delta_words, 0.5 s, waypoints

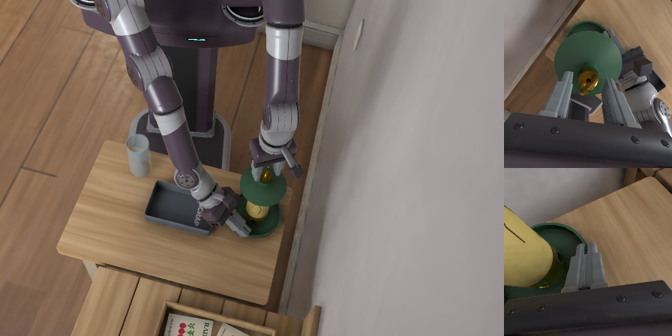R 119 1309 563, 67 63 -39, -50 0 -87, 2. L 152 1095 624, 0 100 -2, -94 -1 -34, 42. Base. Camera 1338, 9 86 50, 99 -11 0

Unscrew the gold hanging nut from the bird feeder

R near 1 tipaway 0 close 2 L right 1 near 3 ccw 6 close 42 B500500500
